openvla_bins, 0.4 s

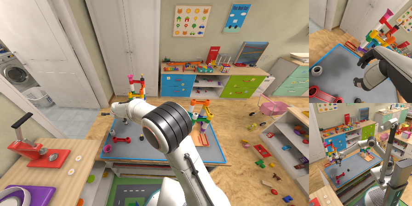R -216 142 878, 1 74 67, 4 -67 74, 50, tips 21 30 176, 33 102 178, 9 102 178, -14 57 94, -31 56 85. Base. Camera 1633, 0 -74 -68

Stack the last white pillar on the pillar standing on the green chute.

62 161 134 129 127 127 94 128 128 128 128 128 128 128 128 128 128 128 128 128 128 128 128 128 128
